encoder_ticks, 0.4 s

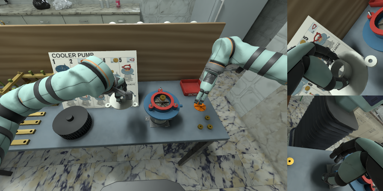R joints 77 69 -65 88 -94 118 39, 453 -261 172, 1 -1 -100, -75 66 -1, 34, tips 13 16 104, 20 63 105, 5 63 105. L joints 71 44 -47 128 94 -128 117, 448 68 207, 0 -1 -100, -98 17 0, 35, tips 13 -16 104, 20 -63 106, 5 -63 105. Torso joints 231. Base. Head -2 41. Camera 150 -4 552, 65 -3 -76, -4 -100 1
2928,2833,1306,3050,983,3392,2487,34,13,16,104,20,63,105,5,63,105,2855,2545,1519,3501,3121,591,3384,35,13,-16,104,20,-63,106,5,-63,105,231,0,0,2048,2021,2515

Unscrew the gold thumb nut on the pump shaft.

2847,2842,1490,3273,1012,2978,3391,34,13,16,104,20,63,105,5,62,105,2595,2611,1579,3544,2883,753,3165,19,15,-32,101,19,-53,104,5,-56,103,230,0,0,2048,2022,2515
